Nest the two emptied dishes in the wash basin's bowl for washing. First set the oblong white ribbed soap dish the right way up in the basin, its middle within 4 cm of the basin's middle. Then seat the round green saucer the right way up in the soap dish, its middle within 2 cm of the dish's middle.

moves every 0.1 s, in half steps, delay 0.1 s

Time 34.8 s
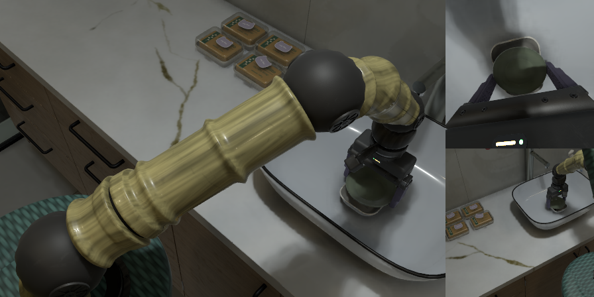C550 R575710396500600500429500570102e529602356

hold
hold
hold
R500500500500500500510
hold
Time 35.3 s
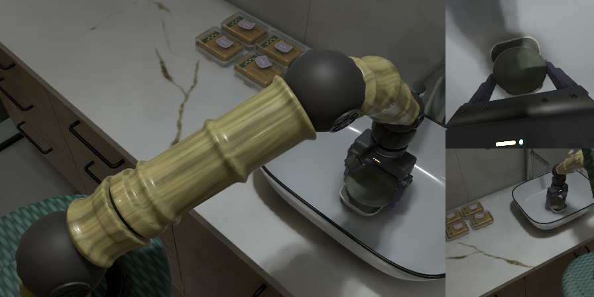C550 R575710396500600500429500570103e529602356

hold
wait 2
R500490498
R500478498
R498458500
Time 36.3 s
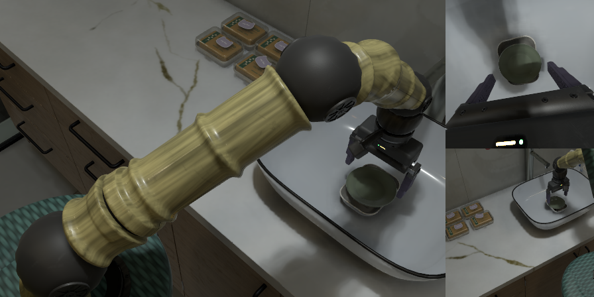C550 R575697395500600500429500570110e525594354

R482416481
R485434486
R488450489
R494468492
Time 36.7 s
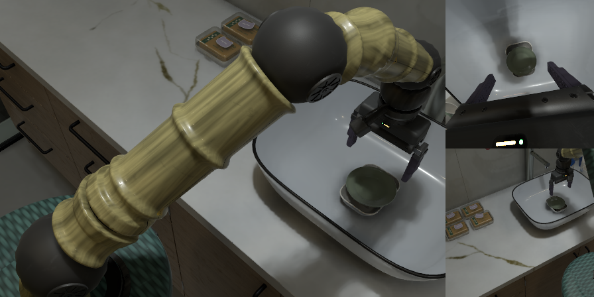C550 R571678391501600500429500570110e517580348

R497482495
R499492498
hold
hold
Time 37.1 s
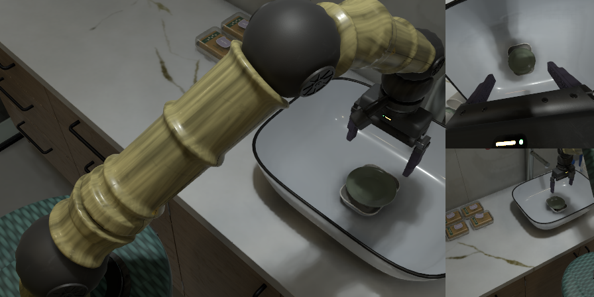C550 R570675390500600500429500570110e516579347

hold
hold
hold
hold
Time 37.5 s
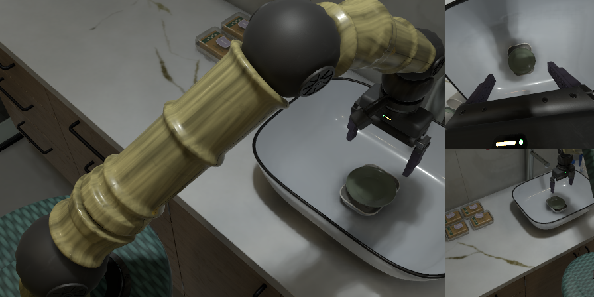C550 R570675390500600500429500570110e516579347

hold
hold
hold
hold
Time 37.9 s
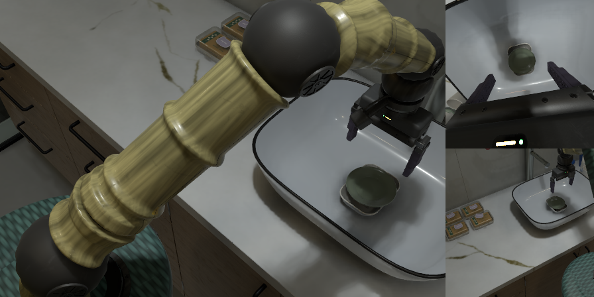C550 R570675390500600500429500570110e516579347

done
